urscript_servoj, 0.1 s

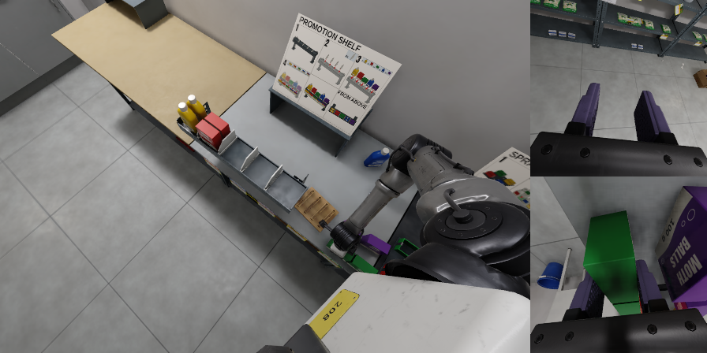R joints 24 51 -115 102 -152 49 -104, 36 -300 882, -30 -5 -95, 18 -98 0, 40. L joints 52 118 -105 118 9 -68 -34, 130 758 1282, 6 88 -46, 99 1 13, 44. Torso joints 675. Base. Head -40 69. Camera 203 -36 1798, 28 -23 -93, -65 -76 0
servoj([0.4128, 0.8816, -2.0098, 1.7753, -2.6473, 0.8600, -1.8088]) # right
rq_move(147) # right
servoj([0.9082, 2.0570, -1.8300, 2.0611, 0.1511, -1.1825, -0.6009]) # left
rq_move(135) # left
set_torso([0.675])
set_base([0.000, 0.000, 0.0000])
set_head([-0.7012, 1.2000])

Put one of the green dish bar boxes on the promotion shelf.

servoj([0.4188, 0.8982, -2.0098, 1.8066, -2.6518, 0.8748, -1.8058]) # right
rq_move(254) # right
set_base([0.000, 0.000, -0.0001])
set_head([-0.6997, 1.2000])
